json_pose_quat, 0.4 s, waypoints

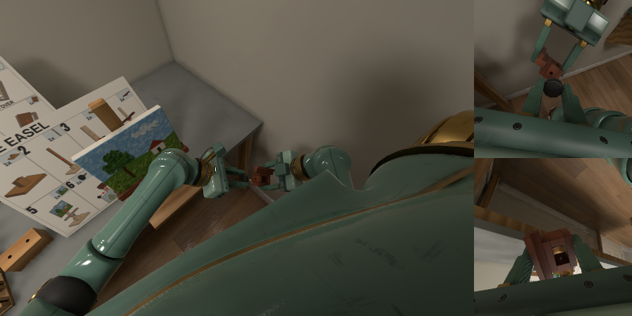R 272 -231 868, 44 49 -75, -86 46 -21, 56. L 286 -154 919, -24 -74 -63, -95 31 0, 28. Base. Head -30 60. Camera 104 -33 1418, 43 -25 -87, -50 -87 0
{"right": {"position": [0.272, -0.231, 0.868], "rotation": [0.343, -0.513, 0.782, 0.091], "gripper": 0.056}, "left": {"position": [0.286, -0.154, 0.919], "rotation": [0.346, 0.530, -0.732, 0.252], "gripper": 0.028}, "base": [0.000, 0.000, 0.000], "head": [-0.524, 1.048]}

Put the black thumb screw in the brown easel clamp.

{"right": {"position": [0.272, -0.231, 0.869], "gripper": 0.046}, "left": {"position": [0.286, -0.171, 0.906], "rotation": [0.351, 0.507, -0.740, 0.270], "gripper": 0.001}}
